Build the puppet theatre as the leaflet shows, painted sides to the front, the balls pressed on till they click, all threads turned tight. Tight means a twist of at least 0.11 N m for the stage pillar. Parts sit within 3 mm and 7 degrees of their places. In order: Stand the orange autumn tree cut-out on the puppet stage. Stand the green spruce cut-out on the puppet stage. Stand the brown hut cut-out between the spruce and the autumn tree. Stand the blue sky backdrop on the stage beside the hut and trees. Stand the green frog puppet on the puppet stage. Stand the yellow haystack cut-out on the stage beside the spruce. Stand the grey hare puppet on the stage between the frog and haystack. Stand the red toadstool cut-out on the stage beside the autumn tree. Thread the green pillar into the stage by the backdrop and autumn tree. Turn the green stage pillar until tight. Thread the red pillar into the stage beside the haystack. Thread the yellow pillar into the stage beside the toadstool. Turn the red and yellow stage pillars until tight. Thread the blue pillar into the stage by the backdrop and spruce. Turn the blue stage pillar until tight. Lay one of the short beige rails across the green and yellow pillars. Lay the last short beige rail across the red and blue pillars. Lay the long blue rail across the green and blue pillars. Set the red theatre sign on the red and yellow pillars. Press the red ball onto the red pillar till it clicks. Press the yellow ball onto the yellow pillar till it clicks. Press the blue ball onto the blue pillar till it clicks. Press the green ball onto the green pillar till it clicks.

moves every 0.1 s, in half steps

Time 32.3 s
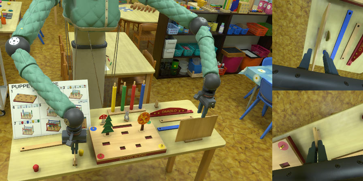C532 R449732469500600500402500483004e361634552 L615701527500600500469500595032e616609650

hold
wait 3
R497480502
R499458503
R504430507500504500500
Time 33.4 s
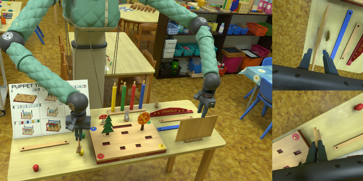C532 R455711474500600500400500496004e356627550 L615701527500600500469500595032e616609650

R566444561500546500500
R570458566502548499500
R571466567500550500500
R570474568500550500500
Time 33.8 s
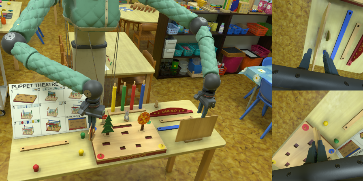C532 R469702486500600500404500529004e359628550 L615701527499600500469500595032e615609650

R573476571500552500500
R573482571502552499500
R573488571500552500500
R573496571500552500500
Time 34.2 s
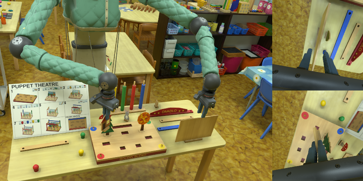C532 R485698501500600500422500562004e368634551 L615701527500600500469500595032e616609650

R572500569500552500500
R575508570500552500500
R571520567500550500500
R565540564499546498500e571540523
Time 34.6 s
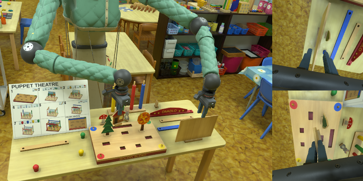C532 R501701514499600500449500586004e380641554 L615701527500600500469500595032e615609650

R555556556499540498500
R535566537500528500500
R523566524500516500500
R509556511499508498500
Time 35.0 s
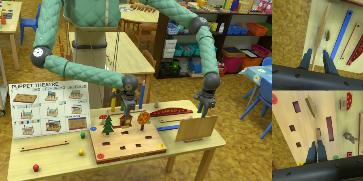C532 R510712522499600500468500595004e389649559 L615701527500600500469500595032e615608650

R500540504
R496520500
hold
R498498501
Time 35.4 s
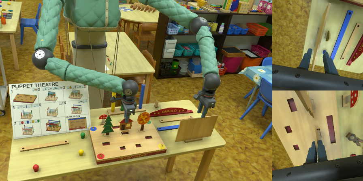C532 R510720523500600499470501595004e389651561 L615701527500600500469500595032e615608650

hold
hold
hold
R497502502
R497508502
